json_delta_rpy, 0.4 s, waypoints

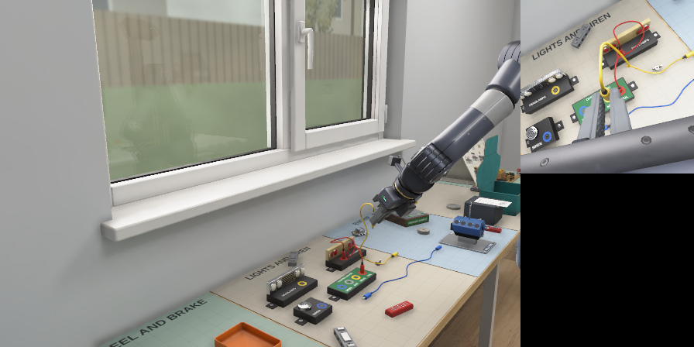R 445 391 959, 64 -17 -75, -25 -97 1, 9. Base. Camera -47 1392 1327, 65 -73 -22, -75 -66 -2

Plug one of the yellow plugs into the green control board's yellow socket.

{"arm": {"position": {"x": 36.1, "y": 12.0, "z": -100.0}, "rotation": {"roll": 0.1, "pitch": -0.1, "yaw": 0.4}, "grip": 0.00}}
